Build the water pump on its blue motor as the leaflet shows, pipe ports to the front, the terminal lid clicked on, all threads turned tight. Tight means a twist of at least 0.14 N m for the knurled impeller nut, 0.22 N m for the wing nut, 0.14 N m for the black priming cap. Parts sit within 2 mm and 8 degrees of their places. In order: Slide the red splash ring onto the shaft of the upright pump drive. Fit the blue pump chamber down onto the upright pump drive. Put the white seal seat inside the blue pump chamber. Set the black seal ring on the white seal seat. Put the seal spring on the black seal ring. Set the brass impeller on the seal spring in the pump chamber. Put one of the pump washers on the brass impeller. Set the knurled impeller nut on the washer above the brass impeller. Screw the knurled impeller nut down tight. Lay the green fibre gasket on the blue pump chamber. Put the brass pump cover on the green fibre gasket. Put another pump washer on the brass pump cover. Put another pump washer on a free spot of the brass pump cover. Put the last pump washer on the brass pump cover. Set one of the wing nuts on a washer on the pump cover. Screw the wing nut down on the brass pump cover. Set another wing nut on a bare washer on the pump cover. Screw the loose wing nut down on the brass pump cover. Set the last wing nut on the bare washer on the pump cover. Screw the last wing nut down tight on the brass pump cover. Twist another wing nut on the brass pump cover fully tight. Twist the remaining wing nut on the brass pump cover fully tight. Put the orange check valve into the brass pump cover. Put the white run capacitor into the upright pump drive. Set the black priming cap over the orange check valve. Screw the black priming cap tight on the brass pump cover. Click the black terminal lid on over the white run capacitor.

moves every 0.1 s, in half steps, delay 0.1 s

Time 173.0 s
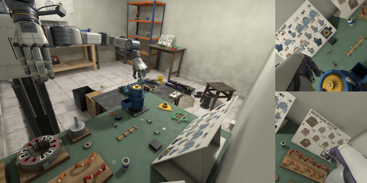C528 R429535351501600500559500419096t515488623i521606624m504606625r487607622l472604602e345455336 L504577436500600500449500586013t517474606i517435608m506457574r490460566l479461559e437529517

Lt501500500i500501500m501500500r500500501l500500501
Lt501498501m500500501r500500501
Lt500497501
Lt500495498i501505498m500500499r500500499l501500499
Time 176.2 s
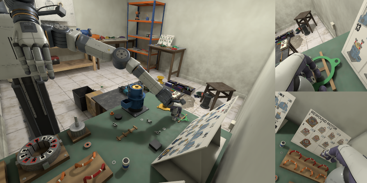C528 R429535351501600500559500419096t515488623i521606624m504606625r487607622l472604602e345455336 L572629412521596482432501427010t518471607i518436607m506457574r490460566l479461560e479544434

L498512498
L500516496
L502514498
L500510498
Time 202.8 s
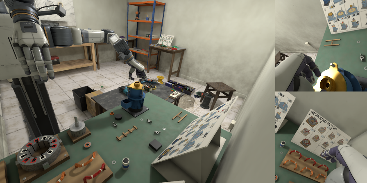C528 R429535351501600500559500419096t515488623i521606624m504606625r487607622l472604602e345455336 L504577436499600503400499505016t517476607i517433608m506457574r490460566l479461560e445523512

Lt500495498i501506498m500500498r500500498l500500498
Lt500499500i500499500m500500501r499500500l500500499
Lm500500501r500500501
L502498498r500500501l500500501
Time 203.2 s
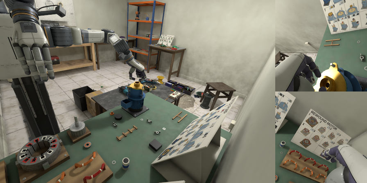C528 R429535351501600500559500419096t515488623i521606624m504606625r487607622l472604602e345455336 L504577436499600503400499505013t517473606i517433607m506457574r490460566l479461559e445523512

L510492488i500499500
L523488477
L540496460498500500500
L552508446498502500500e556500454
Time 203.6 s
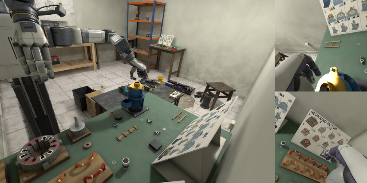C528 R429535351501600500559500419096t515488623i521606624m504606625r487607622l472604602e345455336 L508576432499600502400499505014t517474607i517432608m506457574r490460566l478461560e450522509

L563524437e567500439
L571536429498502498500
L573546427498502498500
L569552429498502498500
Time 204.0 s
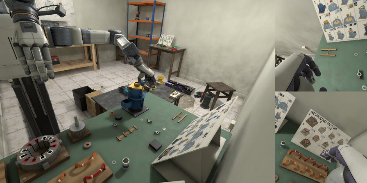C528 R429535351501600500559500419096t515488623i521606624m504606625r487607622l472604602e345455336 L521582418499600501400499506015t517474607i517432608m506457574r490460566l478461560e463522495

L567558433498502498500
L565564435496502498500
L563572439
L557576440496502498500
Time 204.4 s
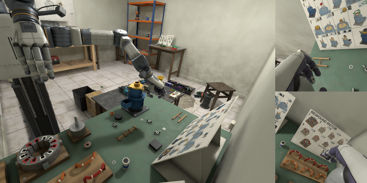C528 R429535351501600500559499419096t515488623i521606624m504606625r487607622l472604602e345455336 L534594405500600499400500508015t517474607i517432608m506457574r490460566l478461560e474522480

L552584446498504498500e536512415
L548588452
L540592460498502498500
L529594467496502500500
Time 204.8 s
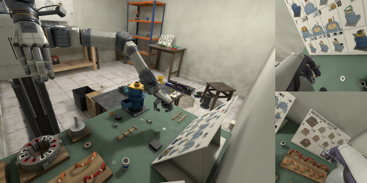C528 R429535351501600500559500419096t515488623i521606624m504606625r487607622l472604602e345455336 L544611395500600498400500510015t517474607i517432608m506457574r490460566l478461560e480526462

L521588479
L513576487
L506560494498500498500
L502544498
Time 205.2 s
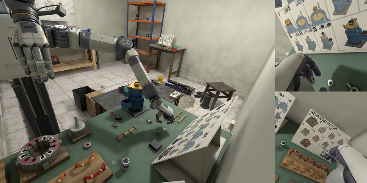C528 R429535351501600500559500419096t515488623i521606624m504606625r487607622l472604602e345455336 L547626391500600497401500511015t517474607i517432608m506457574r490460566l478461560e481533453

L502524500
L498510500
hold
L500500502
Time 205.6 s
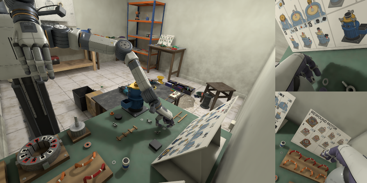C528 R429535351501600500559500419096t515488623i521606624m504606625r487607622l472604602e345455336 L547629392500600496401501511015t517474607i517432608m506457574r490460566l478461560e481535451

hold
L500504496
L500510490
L501516488
L500518492
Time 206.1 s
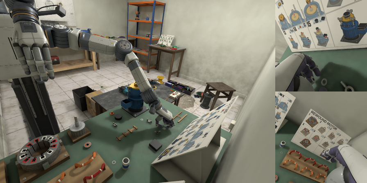C528 R429535351501600500559500419096t515488623i521606624m504606625r487607622l472604602e345455336 L547631390501600496401501511015t517474607i517432608m506457574r490460566l478461560e481536450

L500514498
hold
hold
hold
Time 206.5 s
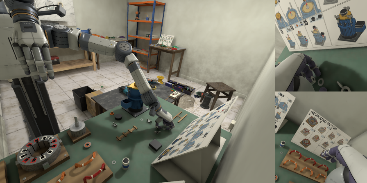C528 R429535351501600500559500419096t515488623i521606624m504606625r487607622l472604602e345455336 L547633390500600496401501511014t517474606i517432607m506457574r490460566l478461560e481537449

L500502500
hold
Lt500495500i500505500
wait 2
Li500505500
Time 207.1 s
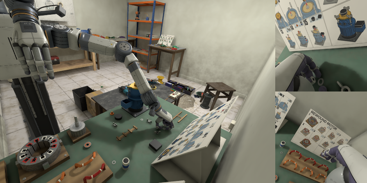C528 R429535351501600500559500419096t515488623i521606624m504606625r487607622l472604602e345455336 L547633390501600496401501511008t517470606i518437608m506457574r490460566l478461560e481537449

hold
L500504500t500502500i500505500
Lt500503500i501505500
L500502500t500503500i501505500
Li500505500
